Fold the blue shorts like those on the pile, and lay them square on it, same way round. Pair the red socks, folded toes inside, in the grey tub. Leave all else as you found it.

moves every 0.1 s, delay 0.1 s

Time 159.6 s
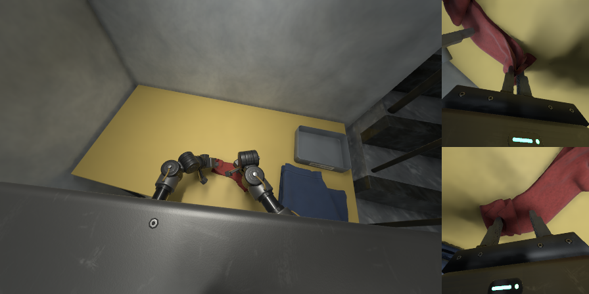C561 R526701316500600500440500580057e557642246 L493701334552580530414550513007e436643251

R502493497
R504491494
R506491492500500500495
R509494489
R510498487500500500495
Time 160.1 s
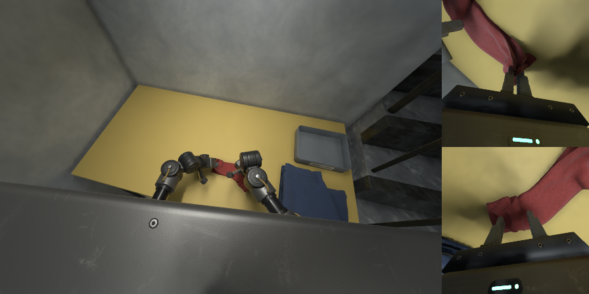C561 R528698314500600500440500580047e559642244 L493701334552580530414550513007e436643251

R510500486
R511501485499500500495
R511502485
R510504486500500500495
R509507489
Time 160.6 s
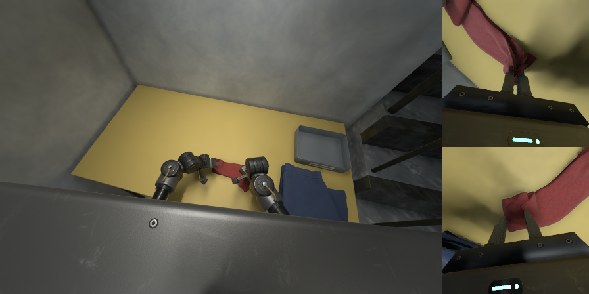C561 R533698306500600500440500580033e564643237 L493701334552580530414550513007e436643251

R507511492500500500495
R503511496
R500510498500500500495
R500506500
R500502500500500500495
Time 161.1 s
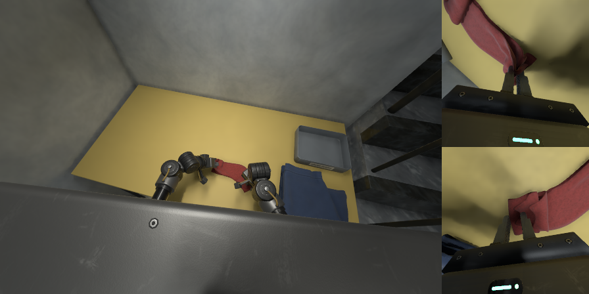C561 R536702304500600500440500580023e564644232 L493701334552580530414550513007e436643251

R500500500
R500500500500500500495
hold
R500500500500500500496
hold
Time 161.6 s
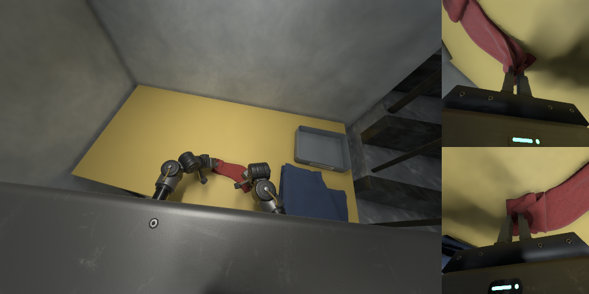C561 R536703304500600500440500580008e564644232 L493701334552580530414550513007e436643251

R501500500500500500497
hold
R500500500500500500497
hold
hold
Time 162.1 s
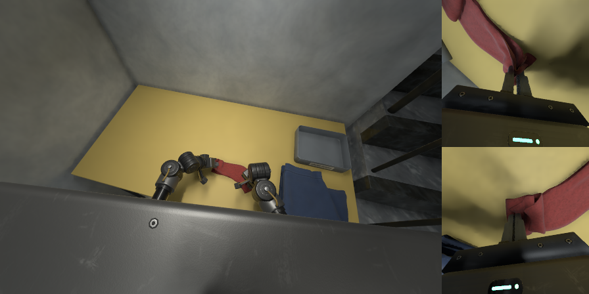C561 R536703304500600500440500580002e564644232 L493701334552580530414550513007e436643251

R500500500500500500505
hold
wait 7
R499500501500500500512
R498500503
R496500505
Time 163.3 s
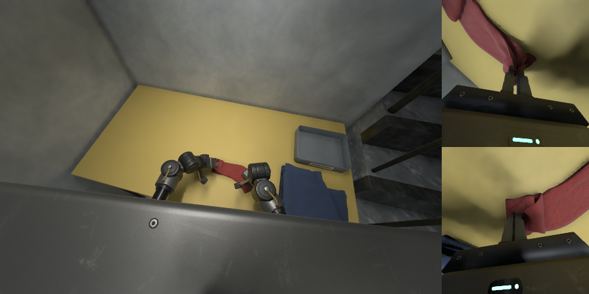C561 R536703304500600500440500580002e564644232 L493701334552580530414550513007e436643251

R495500507
R494500508
R494500508
R494500508
R494500508
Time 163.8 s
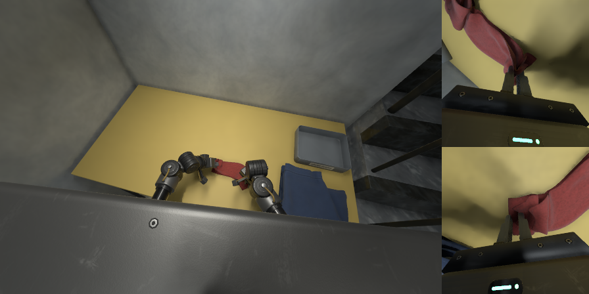C561 R533703307500600500440500580014e562643236 L493701334552580530414550513007e436643251

R494500508
R494500508
R494500507
R494500507
R495500506
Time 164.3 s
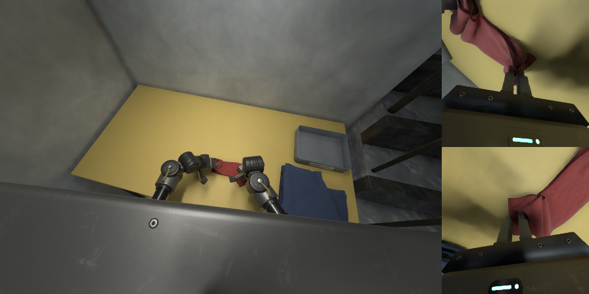C561 R530703311500600500440500580014e560643240 L493701334552580530414550513007e436643251

R497500505
hold
R499500501
hold
hold
hold
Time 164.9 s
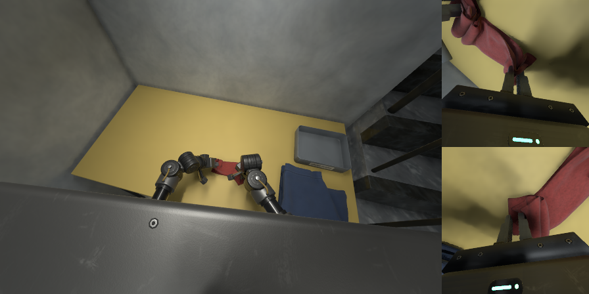C561 R529703313500600500440500580014e558643242 L493701334552580530414550513007e436643251

R500499500
R500497500501500501500
R500497500503500503500
R500498500505500504500
R499499501506500504500 L500500499
R498500502507500504500
